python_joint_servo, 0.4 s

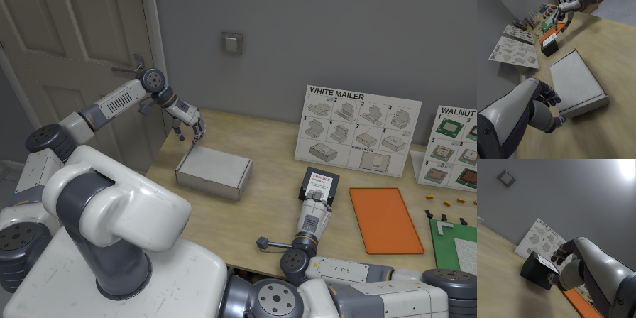R joints 74 69 -123 134 -45 -87 117, 496 -285 79, 81 -12 -57, 57 -8 82, 23, tips 15 28 124, 24 66 126, 6 66 125, -10 40 66, -22 39 60. L joints 79 31 -70 65 106 -78 -57, 636 133 111, 0 0 -100, -3 100 0, 28, tips 15 -25 124, 21 -68 125, 4 -68 126, -13 -69 122, -27 -71 109. Torso joints 532. Base. Camera -141 -211 894, 67 15 -72, 24 -97 2
right.servo_j([1.298, 1.203, -2.143, 2.337, -0.780, -1.515, 2.051])
right.gripper.move(0.023)
right.move_thumb(0.015, 0.028, 0.124)
right.move_index(0.024, 0.066, 0.126)
right.move_middle(0.006, 0.066, 0.125)
right.move_ring(-0.010, 0.040, 0.066)
right.move_little(-0.022, 0.039, 0.060)
left.servo_j([1.382, 0.545, -1.223, 1.138, 1.858, -1.369, -1.003])
left.gripper.move(0.028)
left.move_thumb(0.015, -0.025, 0.124)
left.move_index(0.021, -0.068, 0.125)
left.move_middle(0.004, -0.068, 0.126)
left.move_ring(-0.013, -0.069, 0.122)
left.move_little(-0.027, -0.071, 0.109)
torso.move(0.532)
base.move(0.000, 0.000, 0.000)

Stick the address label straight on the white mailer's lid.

right.servo_j([1.245, 1.161, -2.139, 2.268, -0.849, -1.551, 2.090])
right.gripper.move(0.024)
right.move_index(0.023, 0.066, 0.126)
right.move_middle(0.006, 0.066, 0.126)
right.move_little(-0.021, 0.039, 0.060)
left.servo_j([1.382, 0.544, -1.223, 1.136, 1.859, -1.369, -1.005])
left.move_middle(0.004, -0.068, 0.125)
